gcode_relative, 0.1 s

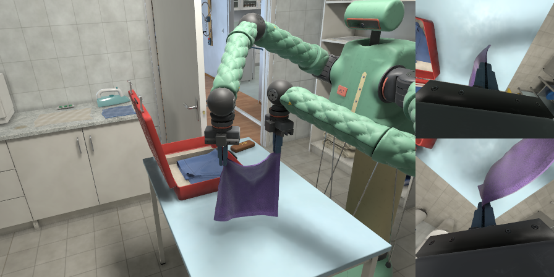R 867 190 322, 0 0 -100, -86 50 0, 3. L 656 190 322, 1 0 -100, 1 100 0, 2. Base. Camera 1218 1010 808, -31 -86 -41, -93 36 -4

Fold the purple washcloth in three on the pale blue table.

T1 G91 G1 X0.0 Y0.0 Z0.0 A0.0 B0.0 C0.0 S0.0
T2 G91 G1 X0.0 Y0.0 Z0.0 A0.0 B0.0 C0.0 S0.0
